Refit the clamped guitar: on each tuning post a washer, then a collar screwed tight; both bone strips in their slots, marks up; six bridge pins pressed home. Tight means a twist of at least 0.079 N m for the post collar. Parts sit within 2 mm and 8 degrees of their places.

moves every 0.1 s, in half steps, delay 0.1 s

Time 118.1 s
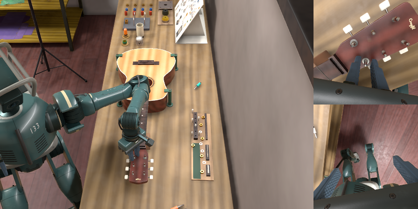C544 R357754423500600501412500452110e285717427 L469809491500600500430500429021e474776563

L552458505500520500500
L580474509500530500500
L598496511500536500500
L601512513501538498500
L604520513501538498500
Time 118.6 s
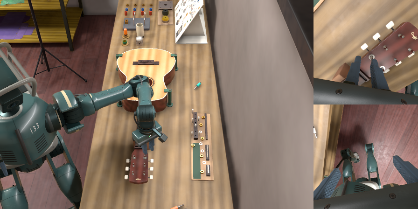C544 R357754423500600501412500452110e285717427 L487802493500600500416499446021e475775562

L602526512501538498500
L602530512501538498500
L599532512501538498500
L599534512500538500500
L601534511500538500500
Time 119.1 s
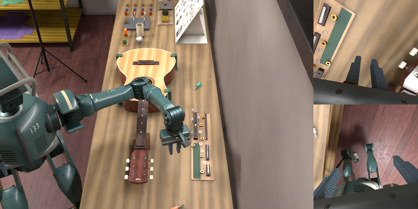C544 R357754423500600501412500452110e285717427 L513809496500600500402500478021e476775559

L602536512501538498500
L598536511501536498500e516492450
L591534511501534498500e514490445
L574530508499530497500
L550528504499522497500
